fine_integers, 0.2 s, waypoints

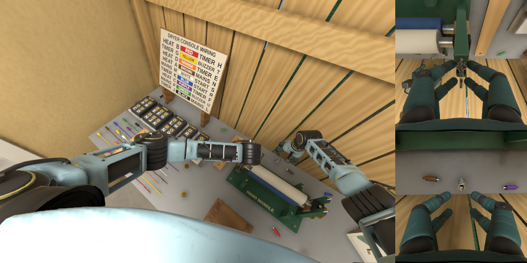R 552 -354 893, 16 -7 -98, 43 90 0, 34, tips 19 -25 132, 19 25 131, -19 25 131, -19 -25 131. L 462 -147 995, 48 -22 -85, 43 90 1, 18, tips 19 17 130, 19 -17 131, -19 -14 130, -19 14 130. Base. Camera 120 16 1618, 53 13 -84, 24 -97 0
55220,-35401,89296,6573,28961,-517,3375,1861,-2507,13159,1857,2488,13136,-1857,2505,13122,-1857,-2496,13131,46164,-14736,99511,5721,25274,-1559,1771,1852,1713,13043,1857,-1679,13086,-1857,-1435,12962,-1857,1391,12958,0,0,0

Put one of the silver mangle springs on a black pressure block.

55219,-35395,89297,6573,28961,-515,3387,1861,-2504,13163,1857,2488,13162,-1857,2450,13138,-1857,-2484,13157,46153,-14725,99169,5717,25273,-1555,273,1852,1464,12969,1857,-1264,12985,-1857,-1418,12958,-1857,1379,12957,5,3,1
